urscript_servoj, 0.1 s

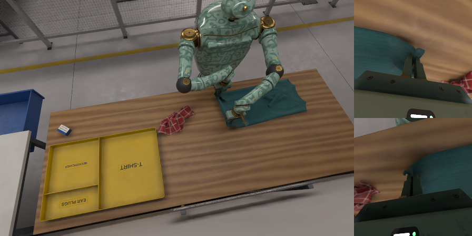R joints 93 22 -101 128 111 -105 139, 316 -65 80, 0 -7 -100, -4 100 -7, 3. L joints 90 -2 -90 60 113 -97 94, 542 -55 80, 0 -8 -100, 4 -100 8, 7. Torso joints 290. Base. Camera 943 -457 1137, -42 5 -91, 18 98 -3
servoj([1.6193, 0.3778, -1.7710, 2.2378, 1.9335, -1.8342, 2.4237]) # right
rq_move(247) # right
servoj([1.5624, -0.0313, -1.5768, 1.0525, 1.9787, -1.7005, 1.6444]) # left
rq_move(238) # left
set_torso([0.290])
set_base([0.000, 0.000, 0.0000])

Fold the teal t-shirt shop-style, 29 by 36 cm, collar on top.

servoj([1.6912, 0.3279, -1.7540, 2.2209, 2.0306, -1.8396, 2.4464]) # right
rq_move(255) # right
servoj([1.5963, 0.0215, -1.5579, 1.1224, 2.0198, -1.7270, 1.6695]) # left
rq_move(245) # left
set_base([0.000, 0.000, 0.0003])
